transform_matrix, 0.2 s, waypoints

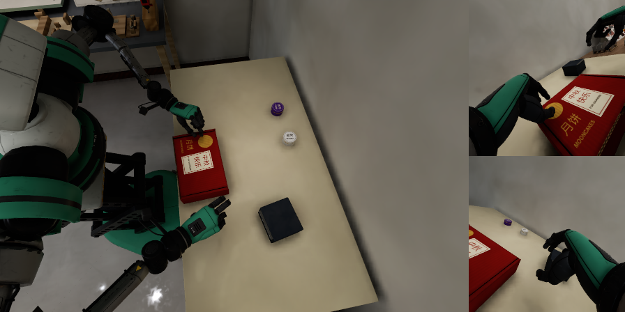R 434 -220 163, 41 41 -82, 83 22 52, 50, tips 15 14 124, 24 79 126, 7 79 125, -10 40 66, -21 39 59. L 407 86 115, 30 -51 -80, -77 37 -52, 9, tips 15 -29 124, 15 -63 126, 6 -43 74, -10 -40 66, -21 -39 59. Base. Camera 455 -387 854, 9 43 -90, 98 -19 1
right matrix: -0.393 0.826 0.405 0.434 0.886 0.221 0.408 -0.220 0.248 0.519 -0.818 0.163; gripper: 0.050; thumb: 0.015 0.014 0.124; index: 0.024 0.079 0.126; middle: 0.007 0.079 0.125; ring: -0.010 0.040 0.066; little: -0.021 0.039 0.059
left matrix: -0.568 -0.768 0.295 0.407 -0.772 0.373 -0.515 0.086 0.285 -0.521 -0.805 0.115; gripper: 0.009; thumb: 0.015 -0.029 0.124; index: 0.015 -0.063 0.126; middle: 0.006 -0.043 0.074; ring: -0.010 -0.040 0.066; little: -0.021 -0.039 0.059
base: 0.000 0.000 0.000

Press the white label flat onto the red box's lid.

right matrix: -0.393 0.825 0.405 0.434 0.885 0.221 0.409 -0.220 0.248 0.520 -0.818 0.162; ring: -0.010 0.041 0.066; little: -0.021 0.040 0.058
left matrix: -0.629 -0.732 0.261 0.381 -0.725 0.432 -0.537 0.038 0.280 -0.527 -0.802 0.109; gripper: 0.003; thumb: 0.015 -0.036 0.122; index: 0.016 -0.056 0.124; ring: -0.010 -0.040 0.065; little: -0.021 -0.039 0.058
